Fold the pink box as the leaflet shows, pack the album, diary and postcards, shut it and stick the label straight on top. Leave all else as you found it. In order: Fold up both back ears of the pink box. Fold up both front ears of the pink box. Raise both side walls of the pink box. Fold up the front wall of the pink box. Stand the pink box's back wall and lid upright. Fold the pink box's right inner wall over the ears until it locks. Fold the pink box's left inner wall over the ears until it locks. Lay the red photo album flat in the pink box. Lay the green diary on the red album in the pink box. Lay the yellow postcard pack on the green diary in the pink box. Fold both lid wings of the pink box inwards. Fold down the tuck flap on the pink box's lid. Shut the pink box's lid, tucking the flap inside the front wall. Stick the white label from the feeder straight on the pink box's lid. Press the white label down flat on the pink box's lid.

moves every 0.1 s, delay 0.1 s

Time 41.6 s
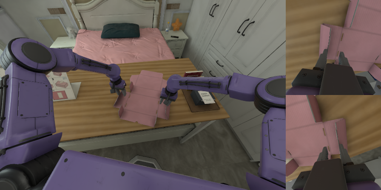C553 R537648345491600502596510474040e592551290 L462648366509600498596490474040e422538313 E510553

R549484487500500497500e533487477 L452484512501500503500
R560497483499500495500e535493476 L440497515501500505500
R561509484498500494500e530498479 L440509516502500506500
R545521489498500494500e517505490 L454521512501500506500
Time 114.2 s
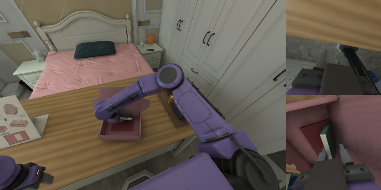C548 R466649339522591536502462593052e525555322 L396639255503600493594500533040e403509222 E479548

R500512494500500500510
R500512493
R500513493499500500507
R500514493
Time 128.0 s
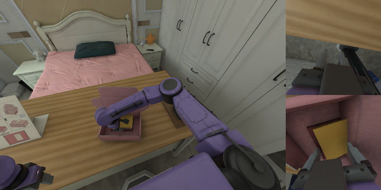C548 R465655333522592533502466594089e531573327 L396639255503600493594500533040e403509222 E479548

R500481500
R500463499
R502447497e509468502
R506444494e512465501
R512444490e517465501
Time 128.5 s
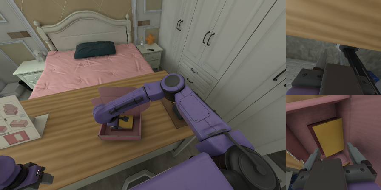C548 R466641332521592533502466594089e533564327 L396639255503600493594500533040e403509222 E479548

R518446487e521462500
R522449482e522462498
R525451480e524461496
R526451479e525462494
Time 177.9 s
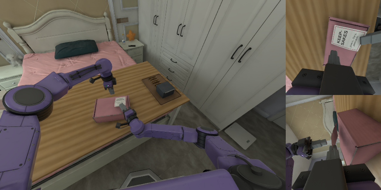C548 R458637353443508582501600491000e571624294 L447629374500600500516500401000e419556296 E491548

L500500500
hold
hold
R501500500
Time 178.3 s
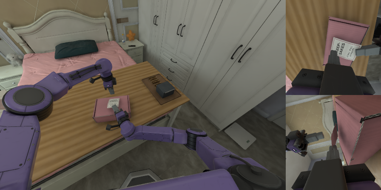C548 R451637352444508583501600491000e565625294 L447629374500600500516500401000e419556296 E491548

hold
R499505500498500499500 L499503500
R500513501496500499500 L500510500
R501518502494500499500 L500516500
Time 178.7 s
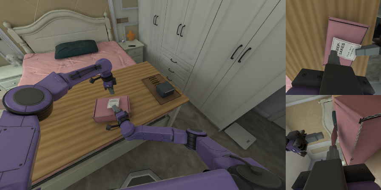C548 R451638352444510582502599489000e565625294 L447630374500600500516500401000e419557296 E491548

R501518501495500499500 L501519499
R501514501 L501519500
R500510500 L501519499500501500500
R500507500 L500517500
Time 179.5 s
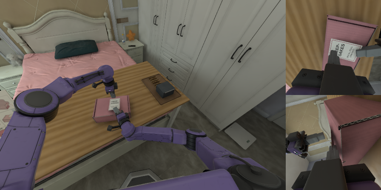C548 R452644352444514582503599485000e564626293 L447639374500600500515500401000e420561297 E491548

R500494499 L500500499
R500489499
R502489498500499500500 L501500499
R503493497501499500500
R503500497
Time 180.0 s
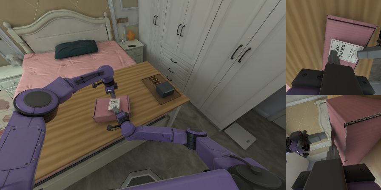C548 R452641352444514582503599485000e566625294 L447639373500600500515500401000e420561297 E491548

R502505498500499500500
R501508499
R500508500
R500506500
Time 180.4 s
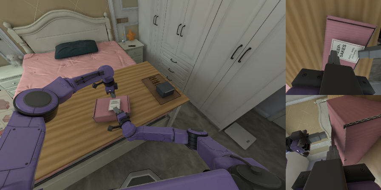C548 R452643351443514581503599485000e566625294 L447639373500600500515500401000e420561297 E491548

hold
hold
hold
L500512500
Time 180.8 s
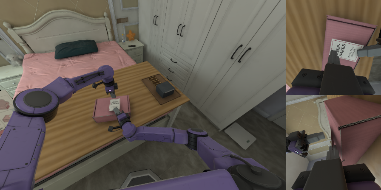C548 R452644351443514581503599485000e566625294 L447639373500600500515500401000e420561297 E491548

L500524500
L500530500
L500526500
L500516500
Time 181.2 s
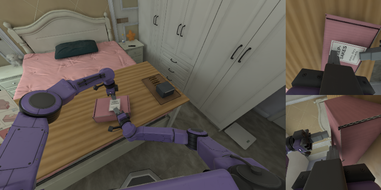C548 R452644351443514581503599485000e566625294 L447647373500600500515500401000e422565298 E491548

R500499500500500500513
R500497499 L500503500
R501495498
R506494492e507503495
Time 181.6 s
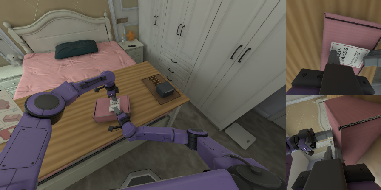C548 R452643352443514581503599485013e566625294 L447648374500600500515500401000e422566298 E491548

R511494483 L500502500
R517494477 L500496497e494498499
R520490473500500500517 L501490493
R522477469 L502489485
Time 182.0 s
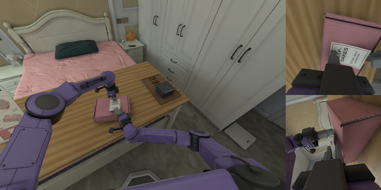C548 R457641345443515581503599484030e572627291 L447648373500600500515500401000e420565298 E491548

R523465467 L503494478
R517469475 L503505479
R510481486 L502513486
L501513495
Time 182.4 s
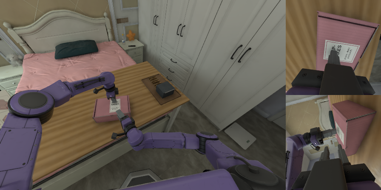C548 R463633337443514581503599484030e578626290 L448647367500600501515501401000e415561296 E491548

L500507499
L500496497
L501490493
L503489485
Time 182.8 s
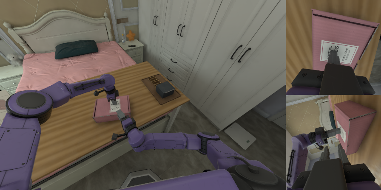C548 R463632336443514581503599485030e578626289 L448648366500600500515500401000e415560296 E491548

L504493479
L503505480
L502513487e493504498
L500513496e497508500
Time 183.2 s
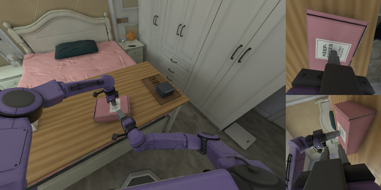C548 R463632336443514581503599485030e578626290 L449648360500600500515500401000e412557294 E491548

L500507499
L500496497
L501490493
L502489484
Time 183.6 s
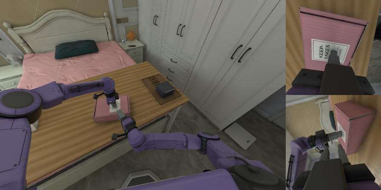C548 R463632336443514581503599485030e578626289 L449648359500600500515500401000e411556293 E491548

L504494478
L503505479
L502513488
L501513495
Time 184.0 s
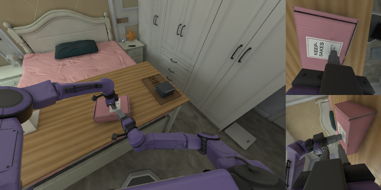C548 R463631336443514581503599485030e578626290 L450647353500600500515500401000e408553292 E491548

L500507499
L500496500
L500489500
L500489500
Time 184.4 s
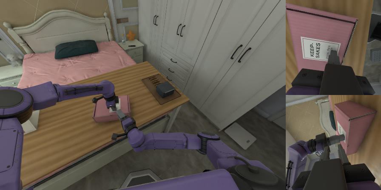C548 R463632336443514581503599485030e578626289 L450648352500600500515500401000e408553291 E491548

hold
hold
hold
hold
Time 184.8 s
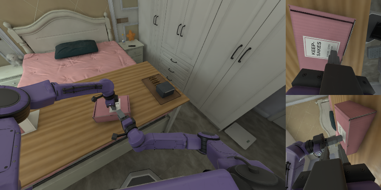C548 R463631336443514581503599485030e578626290 L450646352500600500515500401000e408552291 E491548

L500500500500500500540
L500500500500500500540
L500500500500500500540
L500500500500500500510
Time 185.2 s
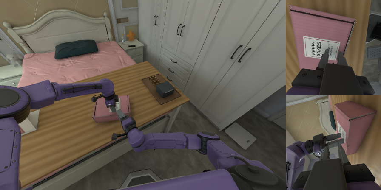C548 R463631336443514581503599485030e578626289 L450646352500600500515500401040e408552291 E491548

L500501500
L500508500
L500515500
L500514500e500510503
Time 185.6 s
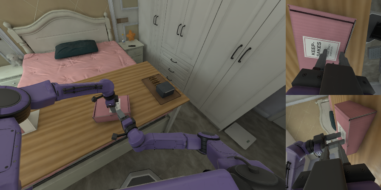C548 R463631336443514581503599485030e578626289 L450648352500600500515500401041e408553292 E491548

L500507500
L500497502
L499490506
L498489515
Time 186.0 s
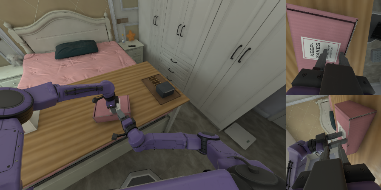C548 R463632336443514581503599485030e579626289 L450648353500600500515500401041e408554292 E491548

L497492522
L497504519
L498513513
L499515505
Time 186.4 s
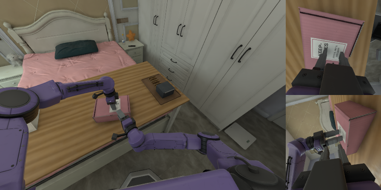C548 R463632336443514581503599485030e578626289 L449648359500600500515500401041e411557294 E491548

L499508502
L499498503
L498490507
L497489516
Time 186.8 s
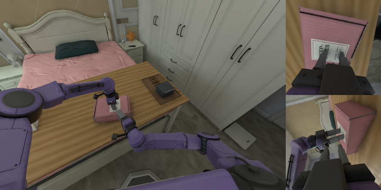C548 R463632336443514581503599485030e578626289 L449647361500600500515500401041e412557294 E491548

L496492521
L498504518e510516506
L499514511
L499514505
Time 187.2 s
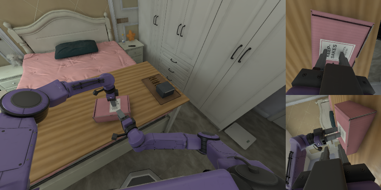C548 R463632336443514581503599485030e578626290 L448648366500600500515500401041e415561296 E491548

L499508503
L499498503
L498490508
L497489517
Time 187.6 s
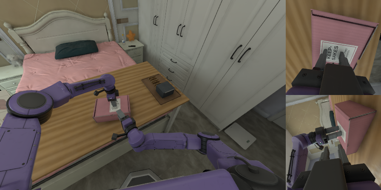C548 R463632336443514581503599485030e578626290 L448648367500600500515500401041e416561296 E491548

L496493523
L497505518
L499513511
L500514505
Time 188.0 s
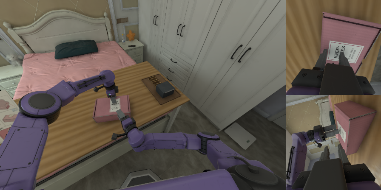C548 R463632336443514581503599485030e578626290 L447647373500600500515500401041e421566298 E491548

hold
hold
L499506501
hold
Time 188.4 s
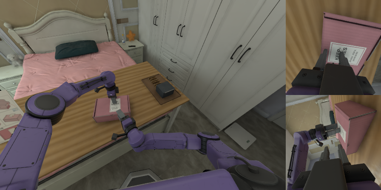C548 R463632336443514581503599485030e578626290 L447648374500600501515501401040e421566299 E491548

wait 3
R499501503
hold
hold
R500501503
